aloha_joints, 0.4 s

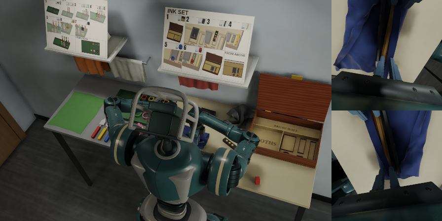R joints 59 7 -79 89 65 -97 -14, 377 42 37, -12 0 -99, 99 3 -12, 14. L joints 74 45 -97 111 79 -79 -21, 371 170 37, -12 0 -99, -99 -3 12, 14. Torso joints 429. Base. Camera -568 -419 1512, 56 36 -75, 39 -91 -15
[1.290, 0.787, -1.700, 1.943, 1.371, -1.386, -0.358, 0.13, 1.026, 0.122, -1.375, 1.547, 1.140, -1.685, -0.243, 0.13, 0.429, 0.000, 0.000, 0.000]

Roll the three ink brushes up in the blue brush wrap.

[1.271, 0.810, -1.723, 2.019, 1.225, -1.338, -0.274, 0.13, 1.030, 0.144, -1.438, 1.635, 1.044, -1.639, -0.165, 0.13, 0.430, 0.000, 0.000, 0.000]
